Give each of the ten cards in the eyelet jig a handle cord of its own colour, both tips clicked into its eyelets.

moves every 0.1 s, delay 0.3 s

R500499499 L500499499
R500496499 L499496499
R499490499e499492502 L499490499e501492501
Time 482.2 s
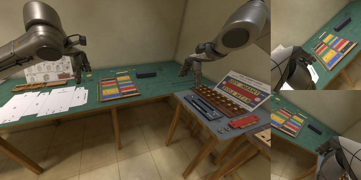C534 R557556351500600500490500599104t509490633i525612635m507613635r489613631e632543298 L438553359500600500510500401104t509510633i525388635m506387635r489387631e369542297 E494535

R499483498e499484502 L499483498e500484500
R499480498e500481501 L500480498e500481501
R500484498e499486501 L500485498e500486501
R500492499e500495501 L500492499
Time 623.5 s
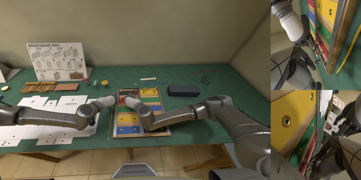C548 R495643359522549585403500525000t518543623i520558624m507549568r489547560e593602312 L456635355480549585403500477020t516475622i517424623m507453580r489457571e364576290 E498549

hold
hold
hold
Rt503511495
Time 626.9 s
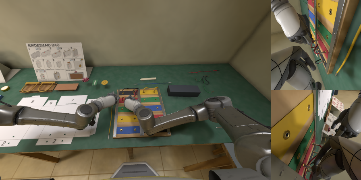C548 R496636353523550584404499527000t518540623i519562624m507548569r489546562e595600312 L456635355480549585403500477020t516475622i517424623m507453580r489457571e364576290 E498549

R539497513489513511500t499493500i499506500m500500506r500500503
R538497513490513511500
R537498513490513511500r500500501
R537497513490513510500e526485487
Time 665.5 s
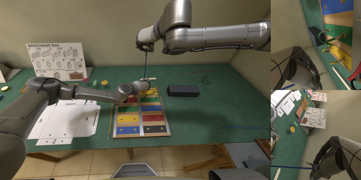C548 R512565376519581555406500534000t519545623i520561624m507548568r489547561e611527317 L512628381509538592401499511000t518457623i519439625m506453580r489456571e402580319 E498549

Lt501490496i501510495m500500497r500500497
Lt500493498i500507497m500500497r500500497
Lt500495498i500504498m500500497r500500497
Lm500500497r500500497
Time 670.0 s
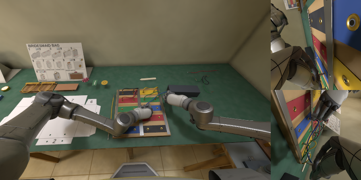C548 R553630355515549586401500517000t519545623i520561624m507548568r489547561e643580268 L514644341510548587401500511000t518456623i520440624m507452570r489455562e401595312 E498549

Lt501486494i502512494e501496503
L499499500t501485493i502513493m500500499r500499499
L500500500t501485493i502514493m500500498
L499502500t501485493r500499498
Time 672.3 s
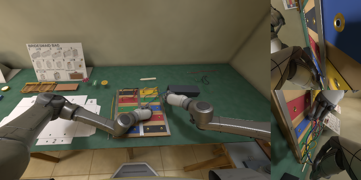C548 R553630355515549586401500517000t519545623i520561624m507548568r489547561e643580268 L514647342510548587401500511000t518456623i520440624m507452567r489453560e402597312 E498549

R473505483 L484485488t499507500i499493500m500501504r500501503
R468508480500499500500 L474483495t499510500i499491500m500501506r500501506e476483498
R468513482 L469482501t498511500i498490500m500500508r500501506e471477497
R473518485 L469483504t498511500i498490500m500500507r500501506
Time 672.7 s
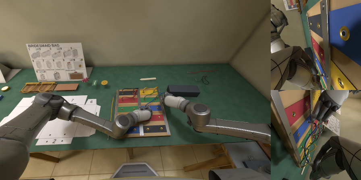C548 R548631352515548586401500517000t519545623i520561624m507548568r489547561e641583269 L512644338510548587401500511000t518459623i519438624m507452568r489453560e400596311 E498549

R481519489 L473486504i499494500m500500506r500502505
R488517492e490518500 L479489503
R495510496e495508501 L488493501m500500502r500501502
R498503499e498502501
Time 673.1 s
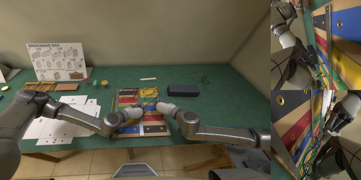C548 R537638345514548586401500516000t519545623i520561624m507548568r489547561e635595271 L500637339510548587401500511017t516472623i517425624m507453577r489455568e390588309 E498549

Re499500501 Lm500500501
hold
R500499499 L500500499
hold
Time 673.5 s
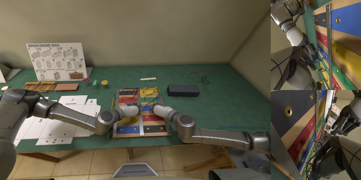C548 R534641344514548586401500516000t519545623i520561624m507548568r489547561e632600271 L496635340510548587401500511020t516474623i517424624m507453580r489457571e384584307 E498549

hold
L500500499
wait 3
R500502497
R500504496
R500505497
R500504498
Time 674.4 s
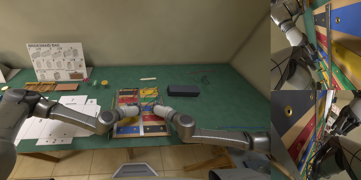C548 R534641344514548586401500516000t519545623i520561624m507548568r489547561e632600271 L496635340510548587401500511020t516474623i517424624m507453580r489457571e384585307 E498549

R500503498
R500502497
R500502496
R501502496
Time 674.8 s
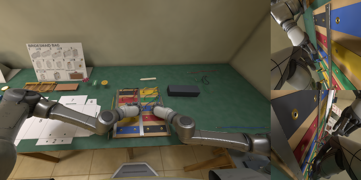C548 R535643343514548586401500516000t519545623i520561624m507548568r489547561e632601269 L496635340510548587401500511020t516474623i517424624m507453580r489457571e384585307 E498549

hold
hold
hold
hold
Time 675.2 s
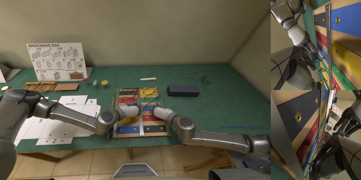C548 R535644343514548586401500516000t519545623i520561624m507548568r489547561e632601268 L496635340510548587401500511020t516474623i517424624m507453580r489457571e384585307 E498549

hold
Rt503517491i502485491m500500501
Rt505526484i505476484r500499501
Rt505529482i505473481
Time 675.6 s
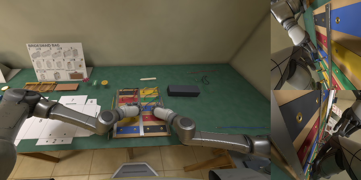C548 R535644342514548586401500516000t519545623i520561624m507548568r489547561e633601268 L496635340510548587401500511020t516474623i517424624m507453580r489457571e384585307 E498549

R500501500t505529482i503472480m500500499r499500500
R500502499t505530482i506473481
R500504499t505530481r500501499
R500506499t505530481
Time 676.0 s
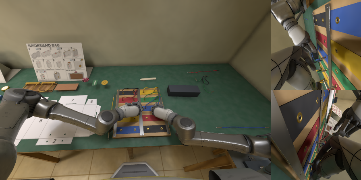C548 R535644342514548586401500516000t519545623i519560623m507548569r489546561e633601268 L496635340510548587401500511020t516474623i517424624m507453580r489457571e384585307 E498549

R500507499t505530481
R500508499500500500500t505530481
R500509498t505530481
R500509498t505530481
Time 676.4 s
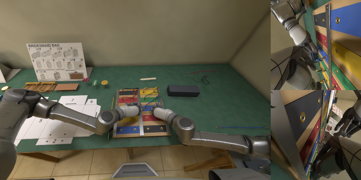C548 R535646343514548587401500516000t519545623i519560623m507548568r489547561e632602268 L496635340510548587401500511020t516474623i517424624m507453580r489457571e384585308 E498549

Rt505530481
Rt505530481
Rt505530481
Rt505530481
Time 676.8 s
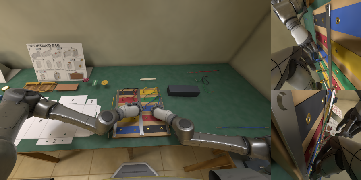C548 R535647343514547587401499516000t519545623i519560623m507548568r489547560e632603267 L496635340510548587401500511020t516474623i517424624m507453580r489457571e384585308 E498549

Rt505530481
Rt505530481
Rt505530481 L499500501t500498500i500502500
Rt505530481 L498504508500498500500t501494500i501505500
Rt505530481 L497509516500497500500i501505500
Rt505530481 L497513523499496500500t501494500i501505500
Rt505530481 L497515527499496500500t501495500i500505500e505503502
Rt505530481 L498516528500497500500t500496499i500504499e506503503
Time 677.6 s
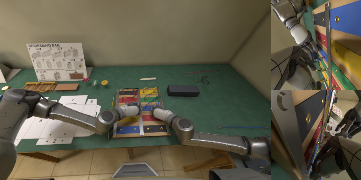C548 R535647343514547587401500516000t519545623i519560623m507548568r489547560e632603267 L495637342508548587400500509015t516471623i518427624m507453580r489457571e384586308 E498549

Rt505530481 L499514526t501489497i502511496m500500497r500500498e506503503
Rt505530481 L500509520t500498499i500501499m499500500r500500501
Rt504530482 L500504515t500502501i500499501m500500501r500500501
Rt504530482 L500501508
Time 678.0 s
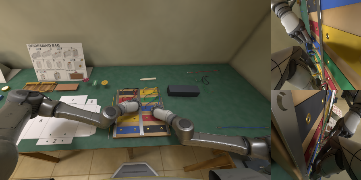C548 R535647343514547587401500516000t519545623i519560623m507548568r489547560e632603267 L494642352504549587400500505007t517466622i518432624m507453580r489457571e386587308 E498549

Rt504530482
Rt504530482
Rt504530481
Rt504530481 Lt501498500i500501500
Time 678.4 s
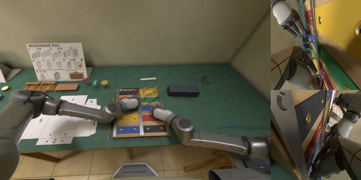C548 R535647343514547587401500516000t519545623i519560623m507548568r489547560e632603267 L495645359504549587400500505005t517464622i519434623m507453580r489457571e388587309 E498549

Rt504530482 Lt501494500i500505500
Rt504530482 L500500500
Rt504530482 Lt501494500i500505500
Rt504530481 Lt501494500i501505500
Rt504530481 Lt501495500i501505500
Rt504530482 Lt500498499i500502499
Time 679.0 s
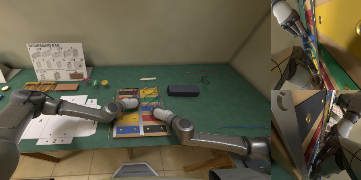C548 R535647343514547587401500516000t519545623i519560623m507548568r489547560e632603267 L495645359504549587400500505000t518460623i519437624m507453580r489457571e388587309 E498549

Rt504530482 Lt501493497i501506497m500500498r500500498
Rt504530482 Lt501493497i501507497m500500497r500500497
Rt504530481 Lt501493498m500500496r500500497
Rt504530481 Lm500500497r500500497
Rt504530482 Lm500500497r500499497
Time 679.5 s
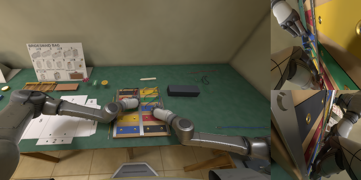C548 R535647343514547587401500516000t519545623i519560623m507548568r489547560e632603267 L495645359504549587400500505000t519456622i519440624m507453579r489457570e388587309 E498549

Rt504530482
Rt504530482
Rt504530481
Rt504530481
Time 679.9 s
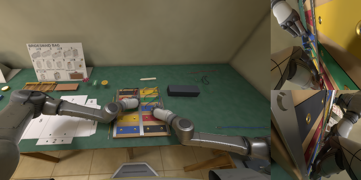C548 R535647343514547587401500516000t519545623i519560623m507548568r489547560e632603267 L495645359504549587400500505000t518456623i519441624m507453576r489456567e388587309 E498549

Rt504530482
Rt504530482
Rt504530482
Rt504530481
Rt504530481
Rt504530482
Rt504530482
Rt504530482
Rt504530481
Rt504530481
Rt504530482
Rt504530482
Rt504530482
Rt504530481
Rt504530481
Rt504530482
Rt504530482
Rt504530482 Lr500500501
Rt504530481 Lm500500501
Rt504530481
Rt504530482 Lr500500501
Rt504530482 L500501500
Rt504530482 L500503500
Rt504530481 L500504500
Rt504530481 L500505500
Rt504530481 L500506500
